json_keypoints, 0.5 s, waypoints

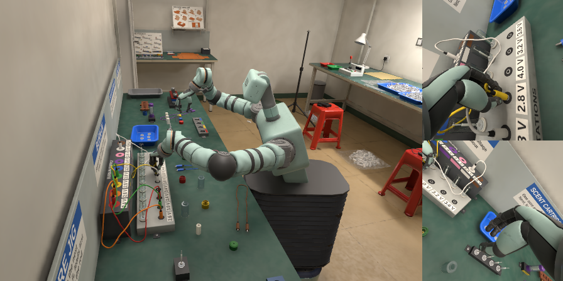R 559 -157 224, 0 0 -100, 99 17 0, 21, tips 13 22 105, 20 56 105, 6 56 105. L 648 159 63, 9 8 -99, -81 59 -2, 0, tips 11 -34 103, 22 -50 106, 6 -41 103. Base. Camera 423 1214 747, -1 -89 -45, -100 -2 5
{"right": {"points": [559.1, -156.8, 344.2, 539.0, -160.1, 224.1, 579.6, -153.0, 224.2], "thumb": [12.6, 22.3, 104.7], "index": [19.9, 56.2, 105.2], "middle": [5.6, 56.0, 105.2]}, "left": {"points": [637.3, 148.6, 181.6, 639.7, 164.6, 62.3, 655.8, 152.8, 62.7], "thumb": [11.4, -33.8, 103.4], "index": [21.8, -50.4, 106.1], "middle": [5.5, -41.0, 103.2]}, "base": [0.0, 0.0, 0.000]}

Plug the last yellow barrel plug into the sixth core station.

{"right": {"points": [558.8, -156.6, 344.6, 538.5, -159.9, 224.6, 579.5, -152.7, 224.7], "thumb": [13.2, 22.0, 104.6], "index": [20.4, 56.8, 105.1], "middle": [5.6, 56.4, 105.1]}, "left": {"points": [625.2, 146.8, 176.6, 637.3, 165.3, 58.2, 653.3, 153.4, 59.7], "thumb": [14.3, -46.7, 99.4], "index": [18.8, -40.2, 103.0], "middle": [5.1, -38.1, 101.7]}, "base": [0.0, 0.1, 0.000]}
